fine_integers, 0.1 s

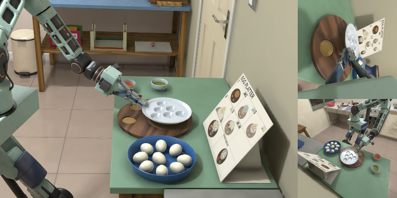R 408 379 59, 90 -7 -42, 42 -1 91, 3. Camera 764 -946 819, -21 85 -48, 96 26 5
40817,37860,5888,15492,14645,9117,252

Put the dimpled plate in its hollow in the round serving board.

41116,37570,5416,15278,14556,9213,0
